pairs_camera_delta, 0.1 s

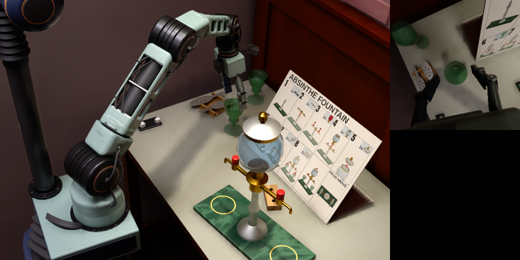R 131 -108 1845, 15 72 68, 41 58 -70, 93. Base. Camera 1222, 0 -77 -63

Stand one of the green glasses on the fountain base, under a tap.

position x=+0 y=+12 z=+10
